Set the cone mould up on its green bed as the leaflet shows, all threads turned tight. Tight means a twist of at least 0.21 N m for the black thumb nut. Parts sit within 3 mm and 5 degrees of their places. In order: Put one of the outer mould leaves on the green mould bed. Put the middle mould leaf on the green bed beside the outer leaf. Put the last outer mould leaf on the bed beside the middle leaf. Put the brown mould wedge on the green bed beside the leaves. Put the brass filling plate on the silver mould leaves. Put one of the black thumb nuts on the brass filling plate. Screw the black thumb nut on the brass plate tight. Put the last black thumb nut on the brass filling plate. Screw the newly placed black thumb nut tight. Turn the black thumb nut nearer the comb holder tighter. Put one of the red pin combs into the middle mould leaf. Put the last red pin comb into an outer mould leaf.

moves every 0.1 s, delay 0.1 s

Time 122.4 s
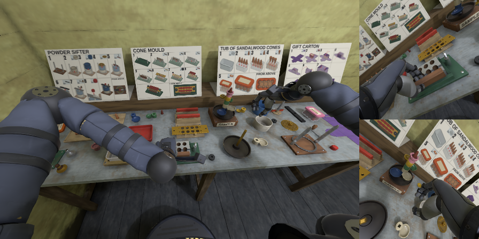C545 R594594355500600500492500600027t515526624i524568625m506568625r490540566l479539559e633565263 L493619314505599514509514401010t514465624i523440625m506440625r490457556l478458551e421547307

hold
hold
hold
hold
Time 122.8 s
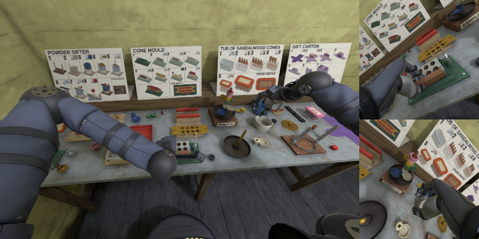C545 R594594355500600500492500600027t515526624i524568625m506568625r490540566l479539559e633565263 L493619315505599514509514401010t514465624i523440625m506440625r490457556l478458551e421547307

L499501500501499500500
hold
L500503500500499500500
L500504500t503480493m499511495
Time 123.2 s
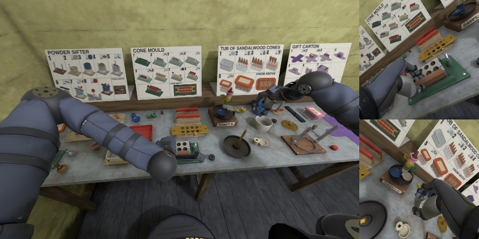C545 R594594355500600500492500600027t515526624i524568625m506568625r490540566l479539559e633565263 L493619315505599515510515402010t514465624i523440625m506440625r490457556l478458551e421548307

L500503500
hold
hold
Lt502484495i499508497m500508496
Lt501495499i500503499m500503499
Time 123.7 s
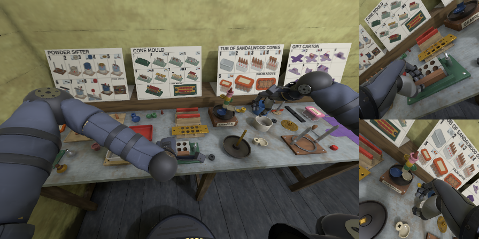C545 R594594355500600500492500600027t515526624i524568625m506568625r490540566l479539559e633565263 L493620315504599515510515402010t514465624i523441625m505440625r490457556l478458551e422548308

L500499500t500501500i500499500m500499500
L500497500t500502500i500497500m500498500
L500494500t500502499i500496500m500496500
L500491499499500501500t500503500i500496500m500496500
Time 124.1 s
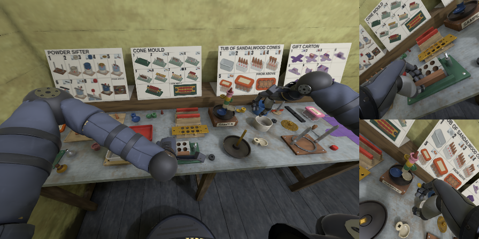C545 R594594355500600500492500600027t515526624i524568625m506568625r490540566l479539559e633565263 L493620315504599515510515402014t514468624i524439625m505439625r490457556l478458551e422548308

L503491498496500502500t500502500i500498500
L506494497492501502500t501502500i500499500r500502504l500502504
L507496496490502503500m501500500l500501503
L507497496490502503500t501501500i500499500m501500500r500502507l501502506
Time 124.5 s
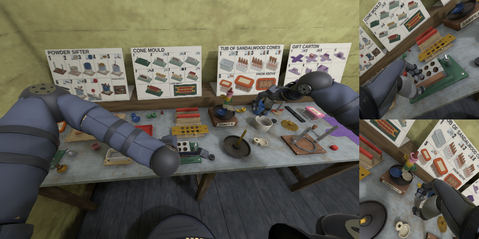C545 R594594356500600500492500600027t515526624i524568625m506568625r490540566l479539559e633565263 L494616314502600509509509401020t514470624i524436625m505435625r490457557l478459552e422545307

L507498494r500500504l500500503
L506500493r500500504l500500503
L503501494r500500502l500500502
Lr500500502
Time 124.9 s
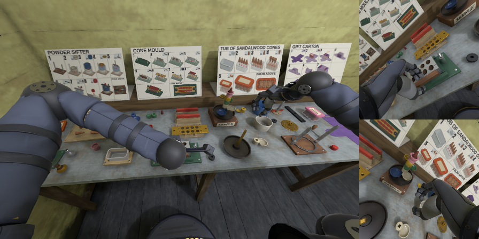C545 R594594355500600500492500600027t515526624i524568625m506568625r490540566l479539559e633565263 L497616312500600500508500400021t515471624i524435625m506435625r490459563l478460557e425545308

Lr500500502
Ll501500501
Lr500501501
L500502501499500500500l501501501
L501504501499501500500
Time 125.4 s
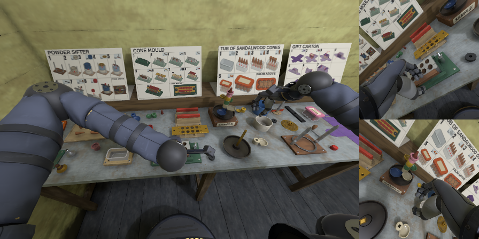C545 R594594355500600500492500600027t515526624i524568625m506568625r490540566l479539559e633565263 L497616311500600500508500400021t515471624i524435625m506435625r490459566l479460559e425545308

L500505501
L500506500
L500506500
L500506500
